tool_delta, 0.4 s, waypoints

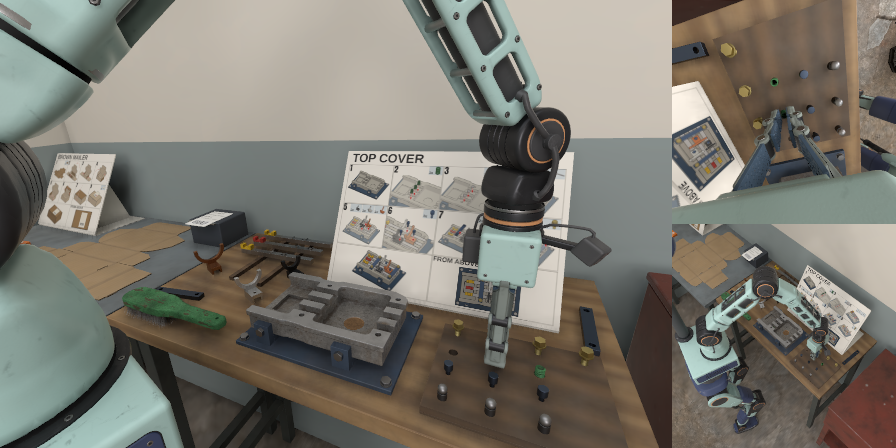R 200 332 381, -1 100 0, -45 -1 -89, 11. Base. Camera 360, -2 34 94, 100 6 0

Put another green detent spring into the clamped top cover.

R497500477500500500497 B500500500
